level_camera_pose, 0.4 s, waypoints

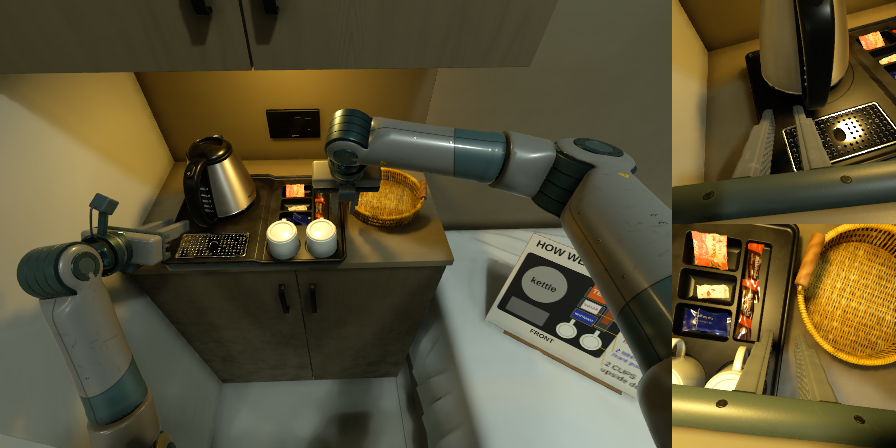R 18 518 530, -1 94 34, 100 0 4, 27. L -346 505 461, 11 55 82, 99 1 -14, 25. Base. Head -2 47. Camera 1467, 0 73 68, 100 0 0
R504630382499594534600500504027 L413626365511555582599501486025 B500500500 E500500

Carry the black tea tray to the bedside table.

L404627375499574568600500502025
